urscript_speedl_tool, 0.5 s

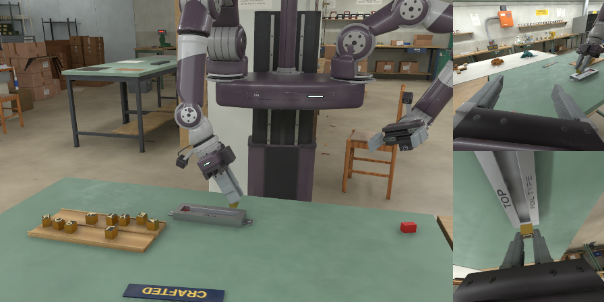R 20 393 871, 49 86 -13, 24 1 97, 21. L 412 279 928, -63 7 -77, -72 31 62, 94. Base. Camera 1312, 0 31 95, 100 0 0

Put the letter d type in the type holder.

speedl(in_tool([0.021, -0.008, 0.031, 0.00, 0.00, 0.00]), a=5) # right
rq_move(255) # right
speedl(in_tool([0.000, 0.000, 0.000, 0.00, 0.00, 0.00]), a=5) # left
rq_move(0) # left
set_base([0.000, 0.000, 0.000])
